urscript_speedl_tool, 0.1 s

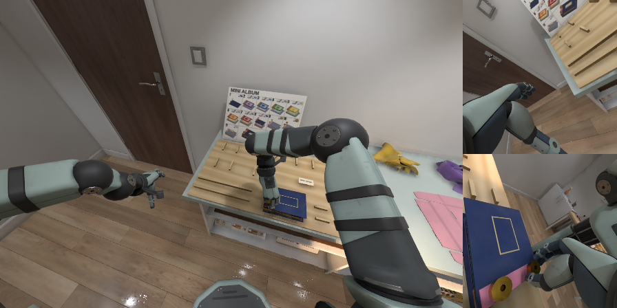R 146 547 294, 0 100 -1, 19 -1 -98, 22, tips 12 21 104, 20 55 105, 5 57 105, -9 36 47. L -270 499 306, -1 100 -1, 7 -1 -100, 81, tips 13 25 94, 18 -104 95, 4 -105 96, -11 -105 93. Base. Camera 615, 0 71 71, 100 0 0

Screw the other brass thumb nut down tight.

speedl(in_tool([0.002, 0.002, -0.011, 0.07, 0.02, -2.00]), a=5) # right
rq_move(144) # right
set_thumb([0.000, 0.000, 0.000]) # right
set_index([0.000, 0.000, 0.000]) # right
set_middle([0.000, 0.000, 0.000]) # right
set_ring([0.000, -0.010, 0.020]) # right
speedl(in_tool([-0.004, -0.001, 0.002, 0.00, 0.00, 0.00]), a=5) # left
rq_move(0) # left
set_thumb([0.000, 0.000, 0.000]) # left
set_index([0.000, 0.000, 0.000]) # left
set_middle([0.000, 0.000, 0.000]) # left
set_ring([0.000, 0.000, 0.000]) # left
set_base([0.000, 0.000, 0.00])
